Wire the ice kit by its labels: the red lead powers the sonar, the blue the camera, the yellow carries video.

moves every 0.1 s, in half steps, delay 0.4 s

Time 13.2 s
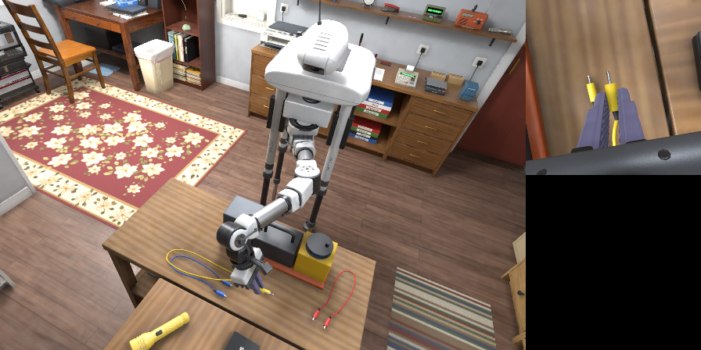C543 R515715355538591481457499410011e554673432

R418440563500540500500
R416446564500540500500
R411456567502540499500
R409466572503540501500
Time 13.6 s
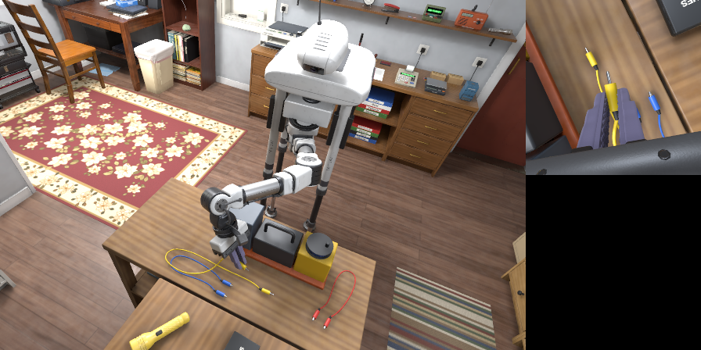C543 R499700367533590472435500424011e553665434

R409480577503542501500
R413490579500542500500
R425504591500544500500
R446516600500548500500
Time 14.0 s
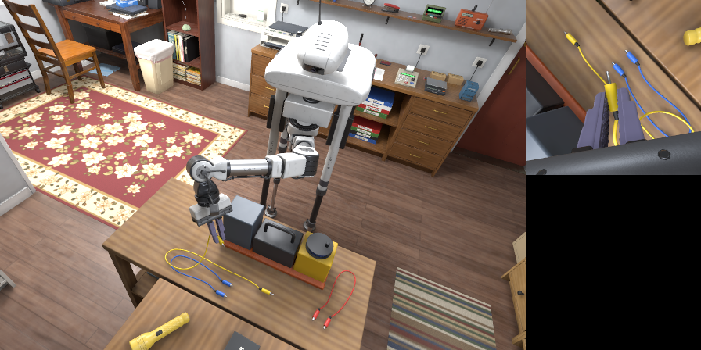C543 R481690381524590464416500446011e549658437

R482526604503548501500
R514534605503546501500e565514486
R540540603503542501500
R552542599502540499500
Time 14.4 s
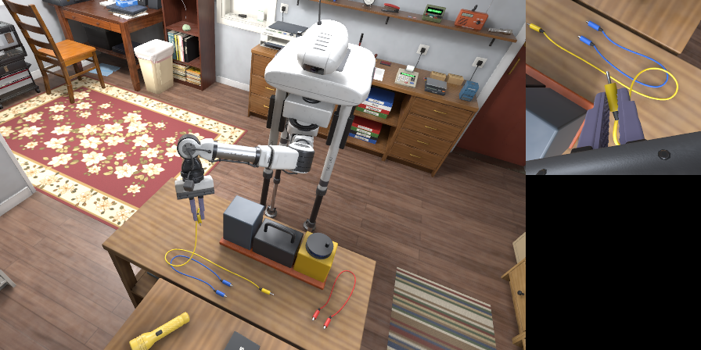C543 R464688399511590458403500474011e544656439

R557540597502540499500
R560542595504538498500
R567548585504534498500
R574556570502528499500e581542496
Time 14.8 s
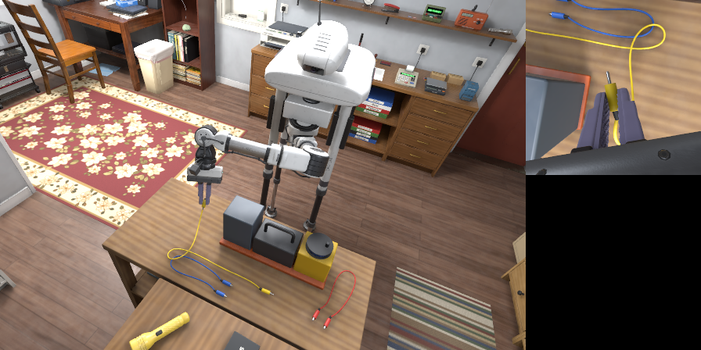C543 R468695421497590457400500507011e556657437

R580564546503520501500
R580564524503512501500
R565552509
R546536506502502499500
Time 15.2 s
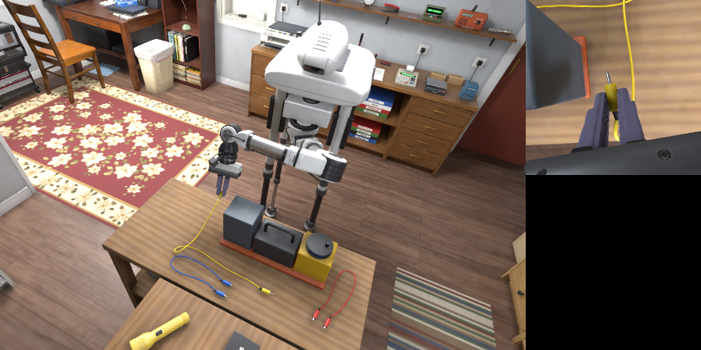C543 R481705439486590459406501533011e572661436

R523520501
hold
R500500500
hold
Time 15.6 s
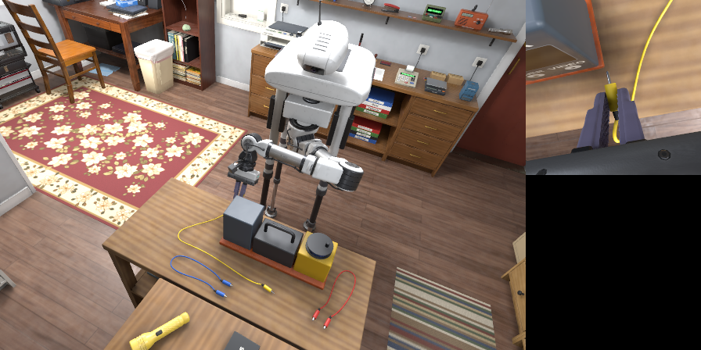C543 R495716444483590461408500540011e590671437

hold
hold
R511508490
R523516479
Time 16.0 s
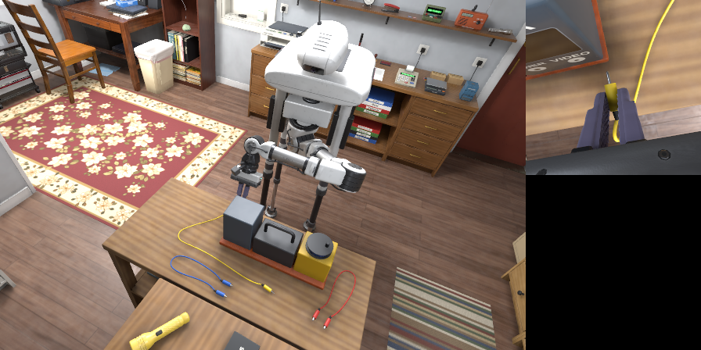C543 R497718444483591461409500541011e593672438

R533524472
R534524469
R520518469
R504508473
R494502476
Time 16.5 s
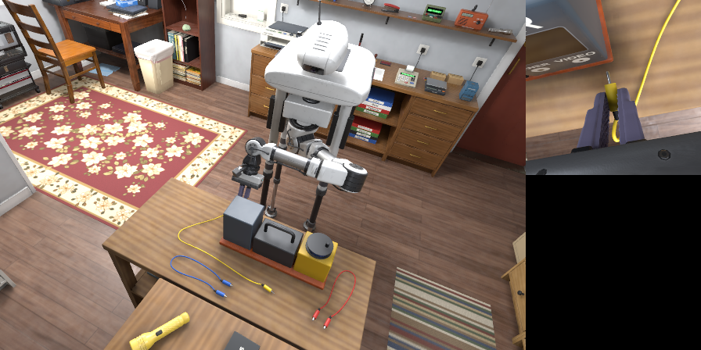C543 R499719442483591461409500541011e596674439

R493500481
R496500488
hold
hold
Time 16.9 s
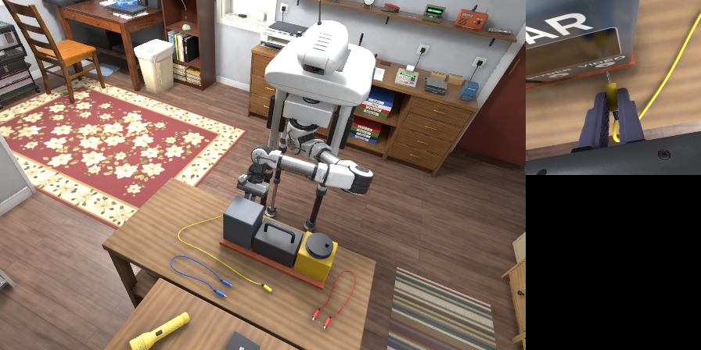C543 R503723436483591461409500541011e602678441

R496500493
R495500487
R492500480
R490500476
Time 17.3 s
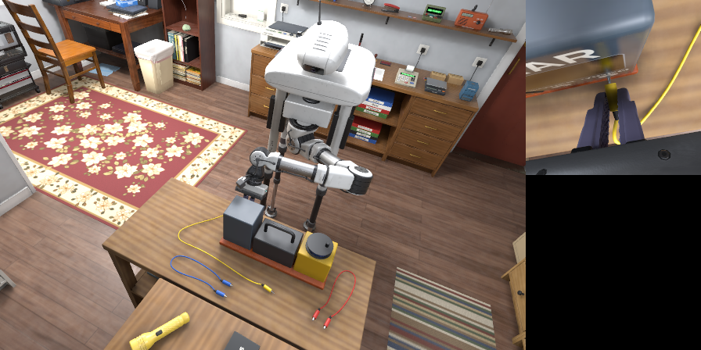C543 R503723433483591462409500541011e602678441

R492500480
R493500483496500502500
hold
hold
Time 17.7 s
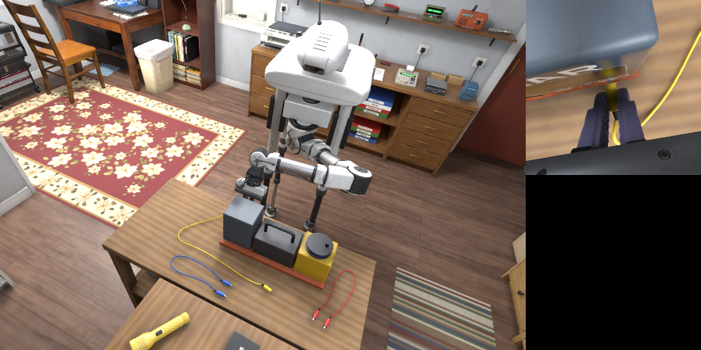C543 R502723432483591462409500541011e601678440

R496500493
R500500500
R501500502
hold
hold
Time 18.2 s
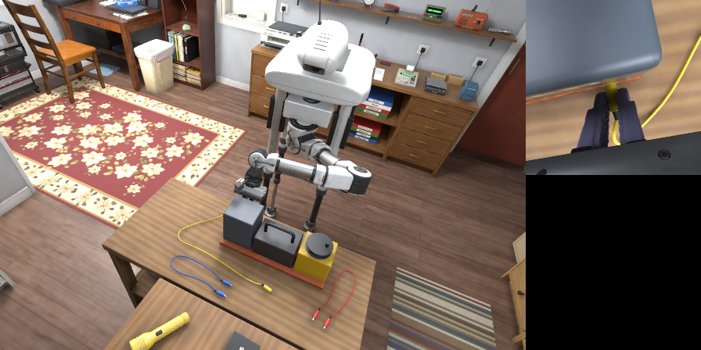C543 R502723431484591463409501541011e600678440

R501498502500500500519
hold
hold
hold
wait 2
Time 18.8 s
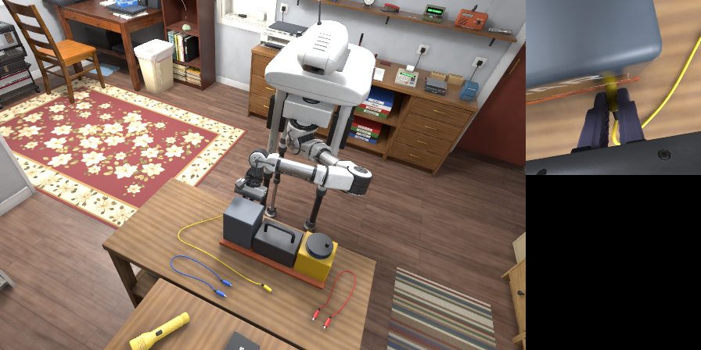C543 R502723431483591461409500541011e601678440

hold
hold
R503484505e498496501
R506466511e497488504
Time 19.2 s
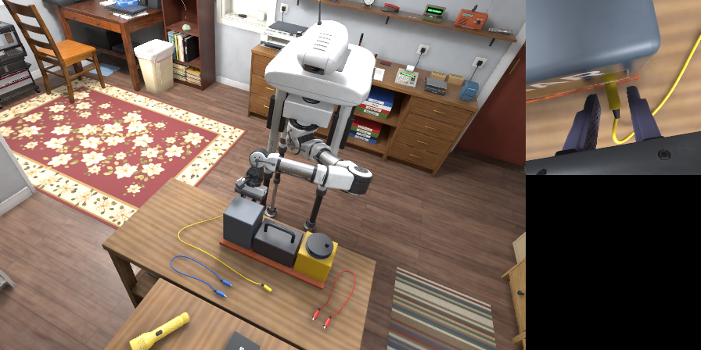C543 R502723432483591461409500541030e601678441

R508438516500496500500e499470507
R511416517500490500500e494456510
R513400516500482500500
R511394508499476498500
R510396484499470498500
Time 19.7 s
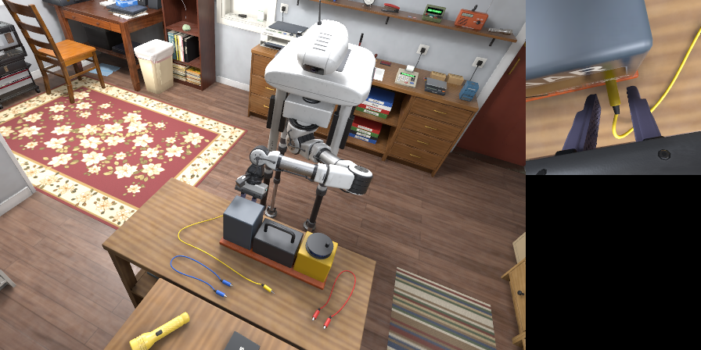C543 R502720433483591461409500541030e601677441

R508404455500466500500
R506430425500466500500
R503452402500466500500
R502468391500466500500
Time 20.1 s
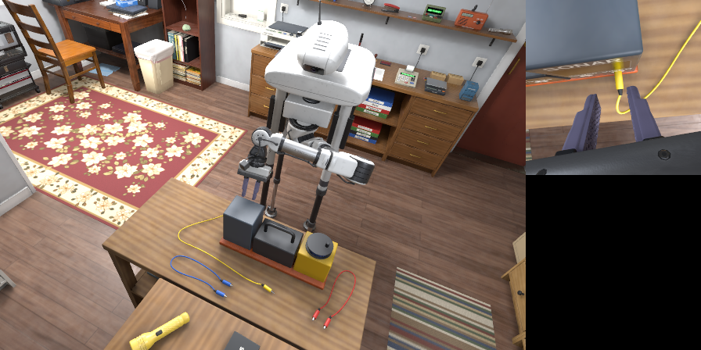C543 R505700436487590459405500530030e599665443

R501472389497466499500
R500472387497468499500
R500472387497468499500
R502476386498468501500
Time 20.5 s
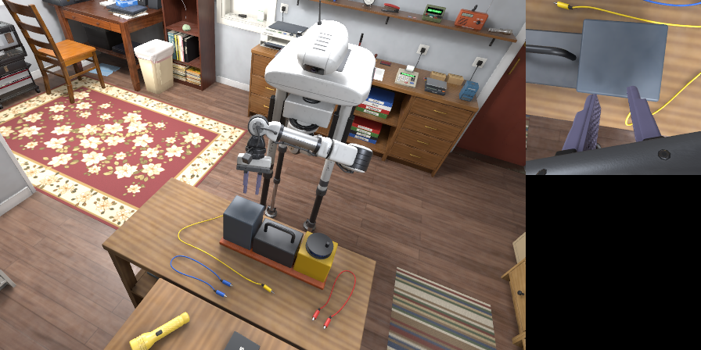C543 R506684422497591458400500507030e595656445

R505484387497466499500
R510502389497462499500
R514524393497460499500
R523554409496460500500
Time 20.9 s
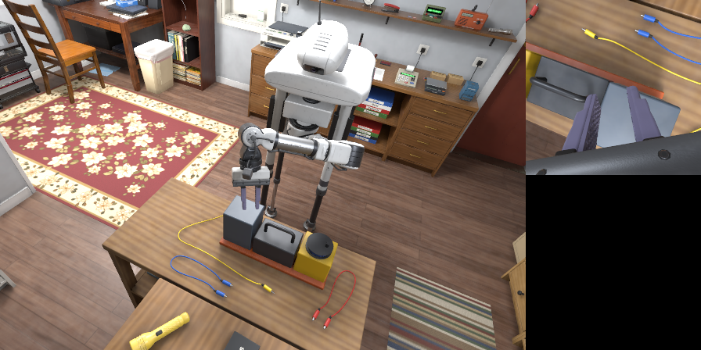C543 R506678399508591459402501483030e586652444

R529580431496462500500
R532598454497466499500e501552477
R531606473500472500500e513556477
R531610486500476500500
